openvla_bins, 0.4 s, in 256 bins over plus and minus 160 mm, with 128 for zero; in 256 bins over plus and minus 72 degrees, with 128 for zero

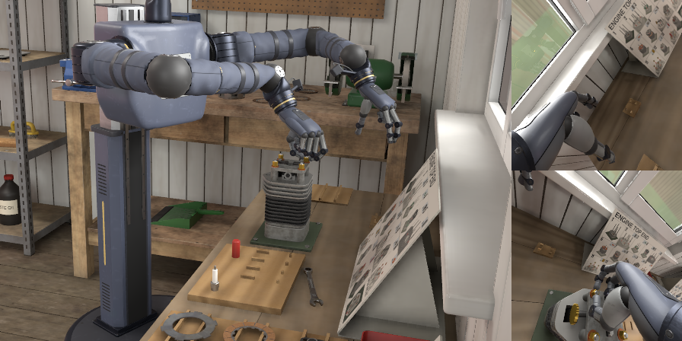R 123 -21 1571, -4 96 29, 82 20 -54, 1, tips 17 35 106, 23 58 108, 7 43 69, -10 40 61, -21 39 55. L 325 -99 1744, -5 96 29, -73 -23 64, 94, tips 15 8 124, 24 -101 125, 6 -101 125, -10 -41 66, -21 -39 60. Base. Camera 608, 4 -96 -29

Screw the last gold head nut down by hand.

129 128 128 128 130 129 0 128 131 126 129 125 126 128 128 125 128 129 125 127 129 126 128 128 128 128 128 128 249 128 128 128 128 128 128 128 128 128 128 128 128 128 128 128 128 128 128
